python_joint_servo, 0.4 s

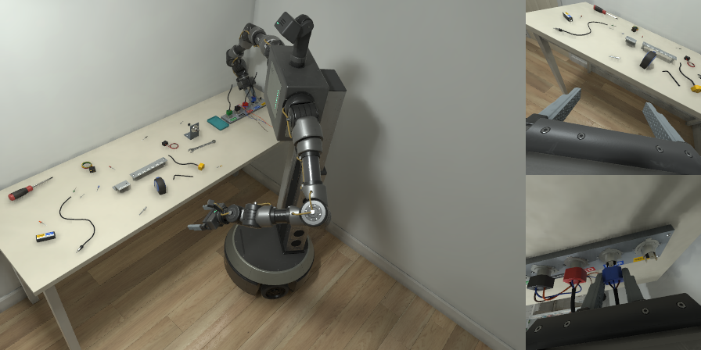R joints 46 80 -113 64 -61 44 -62, 86 -636 62, -40 51 -76, -78 -62 0, 31. L joints -9 63 -21 109 -17 -6 -127, 467 370 121, 68 -47 -55, -55 -83 3, 110. Torso joints 859. Base. Camera 538 1486 1404, -20 -71 -67, -98 16 12
right.servo_j([0.804, 1.404, -1.975, 1.115, -1.067, 0.760, -1.077])
right.gripper.move(0.031)
left.servo_j([-0.158, 1.096, -0.364, 1.908, -0.302, -0.099, -2.214])
left.gripper.move(0.110)
torso.move(0.859)
base.move(0.000, 0.000, 0.000)

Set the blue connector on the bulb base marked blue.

right.servo_j([0.791, 1.390, -1.977, 1.099, -1.053, 0.769, -1.073])
right.gripper.move(0.001)
